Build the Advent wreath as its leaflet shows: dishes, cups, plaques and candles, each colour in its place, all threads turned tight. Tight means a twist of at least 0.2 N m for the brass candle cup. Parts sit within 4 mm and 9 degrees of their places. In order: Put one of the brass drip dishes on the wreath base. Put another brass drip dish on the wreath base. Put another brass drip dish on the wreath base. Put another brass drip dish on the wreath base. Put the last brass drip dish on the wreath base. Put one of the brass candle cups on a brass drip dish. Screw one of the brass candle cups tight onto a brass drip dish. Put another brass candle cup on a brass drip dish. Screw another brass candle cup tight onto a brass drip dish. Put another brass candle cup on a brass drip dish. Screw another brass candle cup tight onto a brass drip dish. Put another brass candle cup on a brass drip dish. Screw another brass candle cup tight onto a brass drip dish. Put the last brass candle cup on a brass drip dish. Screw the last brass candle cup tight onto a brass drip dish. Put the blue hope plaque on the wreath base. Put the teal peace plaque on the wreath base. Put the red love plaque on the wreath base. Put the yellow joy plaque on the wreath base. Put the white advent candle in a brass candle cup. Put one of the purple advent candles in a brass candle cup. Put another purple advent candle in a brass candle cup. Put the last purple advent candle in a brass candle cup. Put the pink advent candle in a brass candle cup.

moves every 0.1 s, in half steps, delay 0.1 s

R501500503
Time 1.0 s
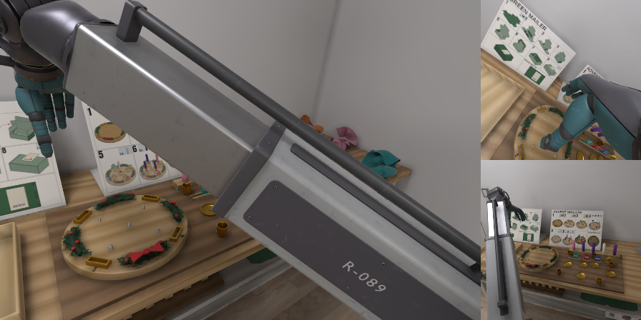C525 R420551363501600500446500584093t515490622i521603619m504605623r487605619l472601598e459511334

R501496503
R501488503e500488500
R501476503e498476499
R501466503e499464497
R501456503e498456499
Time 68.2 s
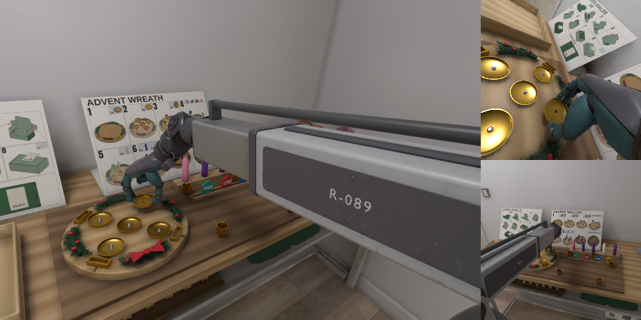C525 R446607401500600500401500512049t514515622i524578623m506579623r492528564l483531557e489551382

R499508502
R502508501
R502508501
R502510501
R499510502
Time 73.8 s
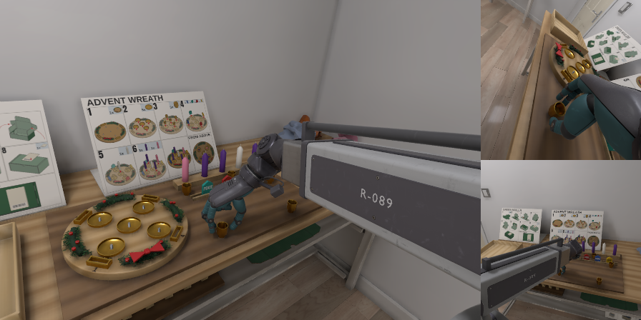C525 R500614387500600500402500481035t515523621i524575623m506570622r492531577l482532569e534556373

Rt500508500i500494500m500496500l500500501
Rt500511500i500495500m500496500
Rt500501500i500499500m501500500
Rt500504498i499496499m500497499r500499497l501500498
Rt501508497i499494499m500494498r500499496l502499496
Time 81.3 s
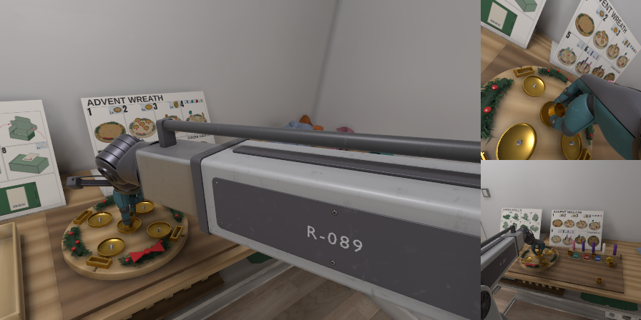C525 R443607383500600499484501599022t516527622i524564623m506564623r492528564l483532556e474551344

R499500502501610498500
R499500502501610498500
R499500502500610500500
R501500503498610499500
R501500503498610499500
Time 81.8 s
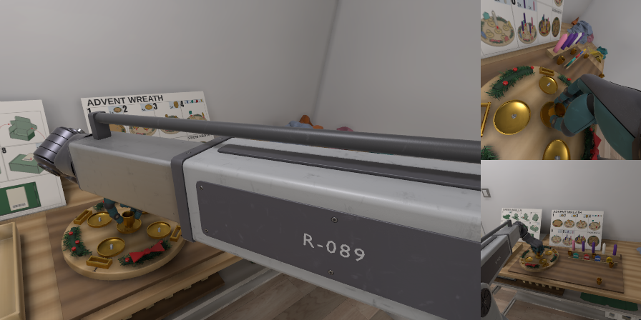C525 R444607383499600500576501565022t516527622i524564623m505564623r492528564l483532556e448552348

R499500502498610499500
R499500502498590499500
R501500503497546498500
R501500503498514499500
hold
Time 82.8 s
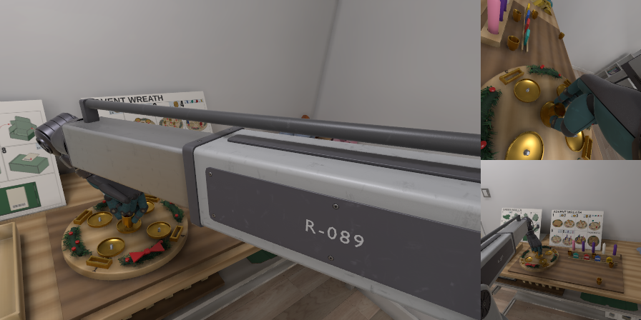C525 R444607383500600500600500501023t515526622i524564623m505564624r492528564l483532556e436552366

R498498503500452500500t500499500i500501500m500501500r500500499
R497498501500416500500i500501500m500501500r500500499
R498498499500398500500t500495500i500506500m500504499r500500501l500500501
R500498500502392501500t500495500i500512500m501507499r500501505l500499505
R500500500502392501500t500497500i500508500m501507499r500501506l500500509
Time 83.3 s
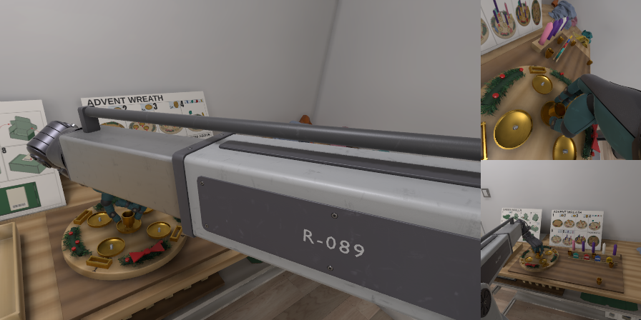C525 R443607383500600499579501561031t515523622i524569624m505569624r492528565l483531557e442551353

R503500499502392501500t500500499i500502499m501503499r499503507l500501510
R503500499502394501500t500501500i500497499r499502507l500500504
R503498499502396501500m500498500r499501506l500500502
R504498500501396503500l500501502
R504500500501394503500l500501505
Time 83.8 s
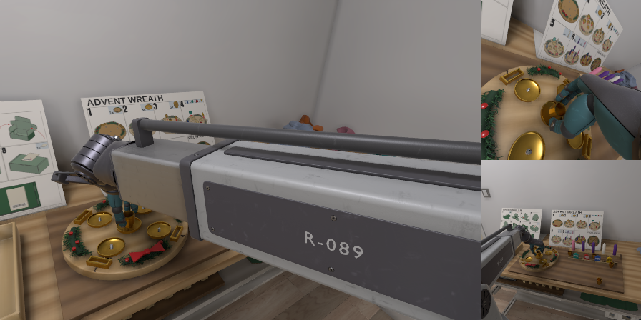C525 R443607383501600499491501600036t515522622i524573623m506573623r491531576l482531565e466551342

R503500502501400503500r500501501l500501505
R502498504501404503500
R504498505501406503500
R504498505499406502500
R502500504499402502500
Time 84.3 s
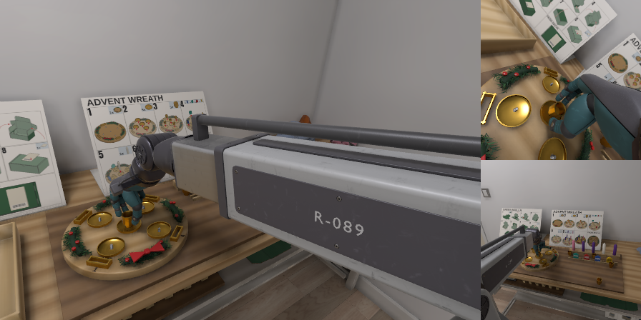C525 R444607382502600501415501553035t515522622i524573623m506572623r491532579l482532570e485550352

R501500503498396503500
R500498504496394502500
R501498505497394501500
R501498505497392501500
R501500503498394499500
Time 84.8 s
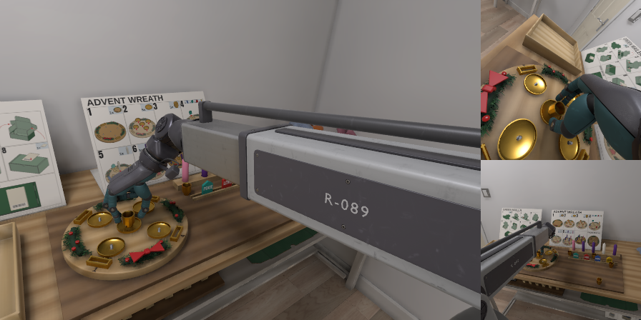C525 R444607383500600501408501460035t515522622i524573623m506572623r491532579l482532570e484551376

R501500503497394498500
R501498503497392498500
R500498504497394498500
R498498503499392497500
R499498502499418497500
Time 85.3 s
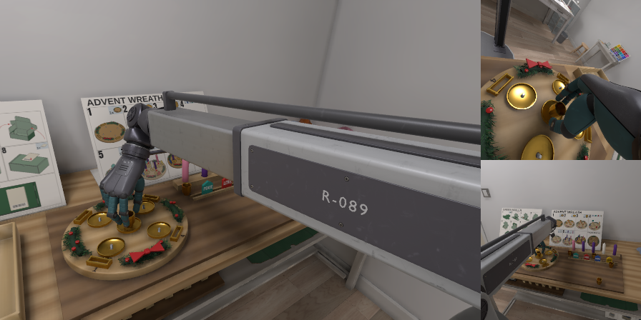C525 R444607384499600501483501401035t515522622i524573623m506572623r491532579l482532570e464552392

R499498502497460498500
R502498501497490498500
hold
hold
hold
hold
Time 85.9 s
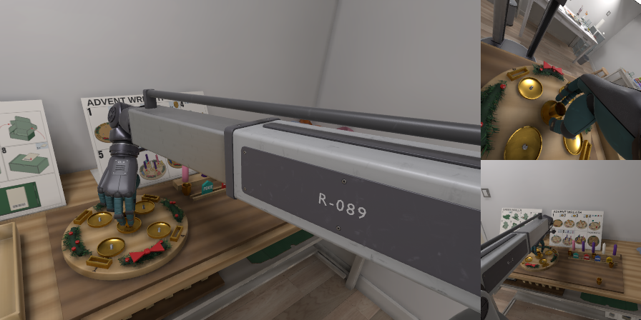C525 R444607383500600499511499401035t515522622i524573623m506572623r491532579l482532570e454552393

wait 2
Rt500504500i500497500m500497500
R499500502t500507500i500493500m500495500
Rt500505500m500495500
R502500501500506500500t500505500i500495500m500495500
R503500502502544501500t499504500i500499500m500500499
R503500502502586501500t499500500i499499500m500499500
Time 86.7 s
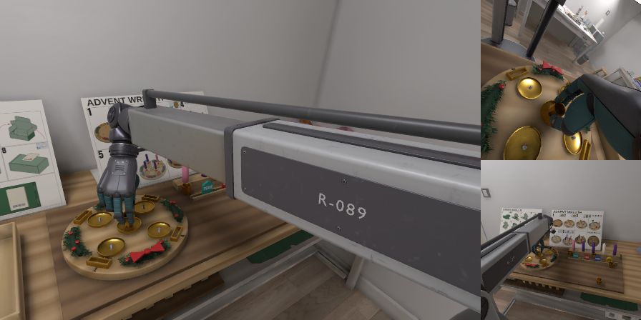C525 R444607383500600500509499400025t515528622i524567623m506568623r491532579l482532570e454552393

R502500501499604502500t501504498i499496499m500496498r500499498
R502500501499608502500t502508497i499493499m500493498r501499496l501500497
R502500501499610502500t502512496i499492498m500492497l501499496
R502498501499610502500m500493498r500499496l502499496
R502498501501606503500r500499496l501499496
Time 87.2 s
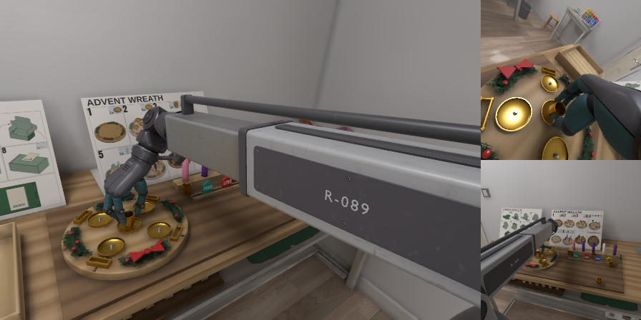C525 R444607383501600500427501432023t515529622i524566623m506567623r492531576l483532567e476552386

R502498501501606503500r500499496l501499496
R500498500502608501500r500499496l501499496
R500498500502608501500t502511497r500499496l501500496
R500498500502604501500r500499496
R500498500502598501500
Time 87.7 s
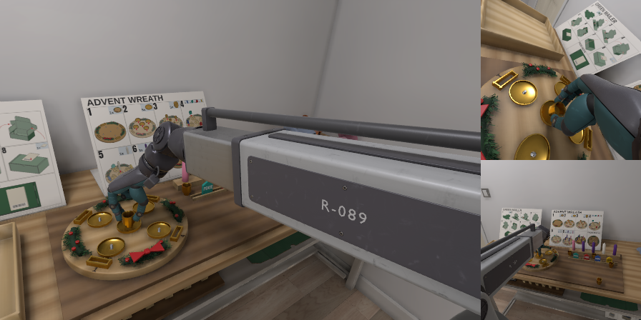C525 R444607383501600499403501524022t515529622i524566623m507567623r492529571l484530561e487551362

R500498500502594501500r500499496l500500498
R498500499502594501500
R497500501500596500500r500500496l500500498
R499500502501602498500
R499500502501606498500
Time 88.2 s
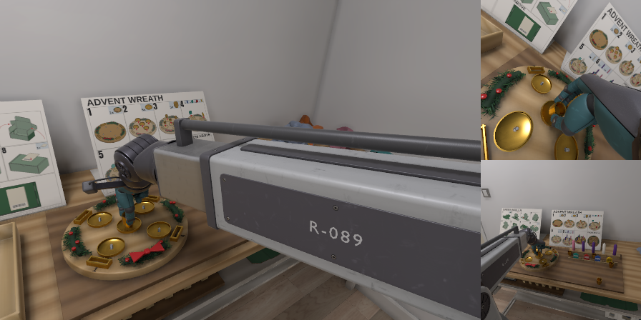C525 R443607383500600498458501591022t515529622i524566623m507567623r492528567l484530557e478551345

R498498503501608498500r500500497
R498500503501608498500
R498500503499608497500
R500500504499610497500
R500500504499608497500
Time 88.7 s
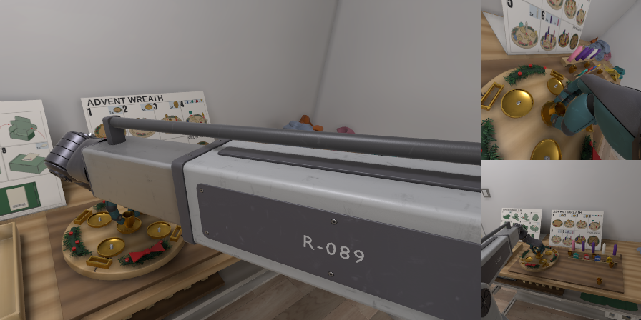C525 R443607383499600500554501584022t515529622i524566623m507567623r492528565l483531556e453551345

R500500504497608498500
R500500504497608498500
R501498503497588498500
R501498503498546499500
hold
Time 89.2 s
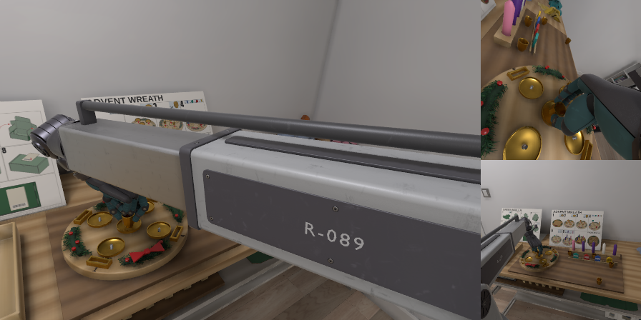C525 R443607383500600501600500505022t515529622i524566623m507567623r492528564l483531556e436552364

R501498503498502499500
Rt503508498i499495500m499495499
hold
Rt502504499i499497499m500497499r500500499
R502500501500496500500t500501500i500500499m501500500r500500499
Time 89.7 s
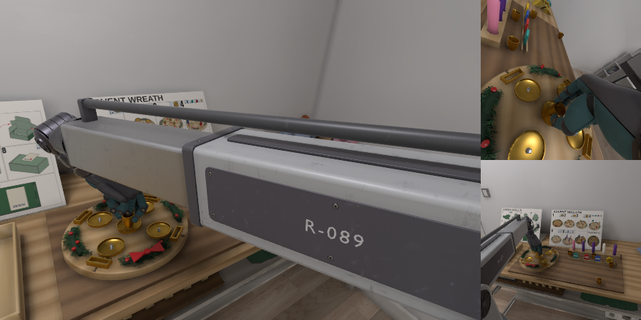C525 R443607383500600500600500499023t515529622i524566623m506568623r492528564l483531556e435552366

R502500501500494500500t499500500r499500500l500500499
R501500503500492500500t500499500i500501500m500501500r499500500l500500499
R499500502500474500500i500501500m500501500r500500499l500500501
R500500500500436500500t500499499i500501500m500502499r501500500l500500501
R501500498500406500500t500496500i500504500m500504499
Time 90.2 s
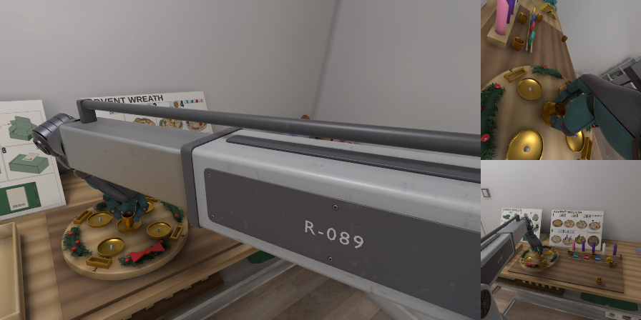C525 R443607384500600500600500510026t515527622i524568623m506569623r492528565l483531555e436552363

R501498498502394501500i500503500m500504499
R500498500502392501500t500496500m500502500r500500502l500500502
R501498498502392501500i500501500r499501506l500500505
R503500499502392501500l500501510
R504500500502394501500i499501500r499502508l499501510
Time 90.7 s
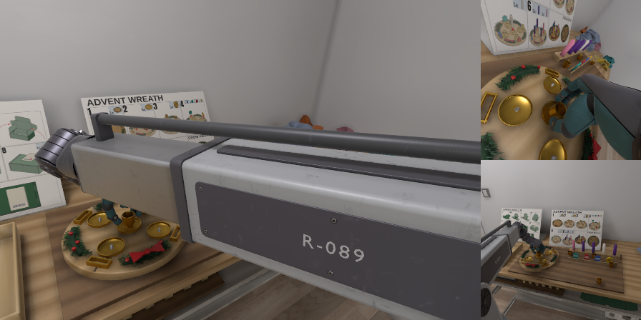C525 R443607383500600499551501586034t515523622i524571623m506573622r492528567l483530558e453551345

R503500499502392501500r500501503l499501508
R502498501501394503500r500501503l500501506
R502498501501396503500i500501500r500501503l500501502
R503498502501400503500l500501502
R505498503501406503500r499501502l500501502
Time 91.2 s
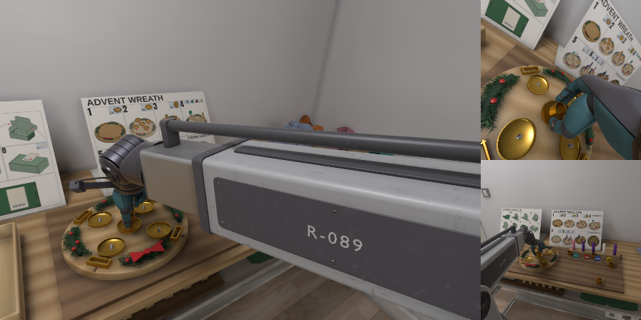C525 R443607382501600499456501590035t515523622i523572623m506573623r492531576l482532569e477551345

R504498505501410503500
R502500504499408502500
R501500505499402502500
R501498505499396502500
R500498504499394502500
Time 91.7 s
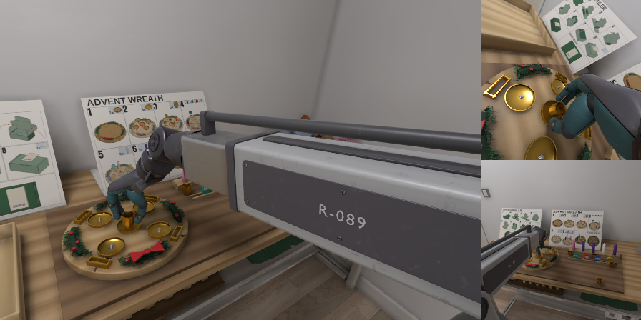C525 R444608382501600501403501522035t515523622i524573623m506573623r491532578l481532570e487551362

R501498503497392501500
R500498504497392501500
R500500504498394499500
R500500504497392498500
R501498503497392498500
